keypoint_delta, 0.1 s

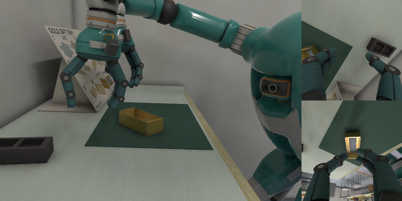R -60 116 635, 24 94 -24, 72 0 69, 21, tips 0 -19 145, 12 19 147, -12 18 147. L -116 129 473, -12 99 -3, -88 -12 -46, 69, tips 0 43 146, 12 -43 147, -12 -43 146. Base. Camera 234, 1 25 97, 100 -3 0

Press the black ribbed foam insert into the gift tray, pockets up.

R500500500503500503497500497t500500500i500500499m500500500 L488504488503495468464501529t500500500i500500500m500500500 B500500500
